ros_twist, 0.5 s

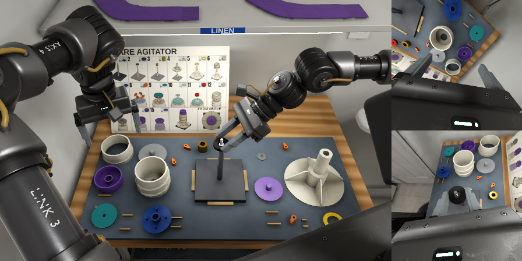R 516 -17 198, 6 74 -67, 100 -9 0, 39. L 581 250 266, 0 0 -100, 0 100 0, 110. Base. Camera 27 221 814, 65 -22 -73, -34 -94 -2

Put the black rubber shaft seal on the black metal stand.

right_twist: {linear: {x: -0.001, y: -0.001, z: -0.133}, angular: {x: 0.00, y: 0.00, z: 0.00}}
right_gripper: {position: 0.029}
left_twist: {linear: {x: 0.000, y: 0.000, z: 0.000}, angular: {x: 0.00, y: 0.00, z: 0.00}}
left_gripper: {position: 0.110}
cmd_vel: {linear: {x: 0.000, y: 0.000}, angular: {z: 0.000}}
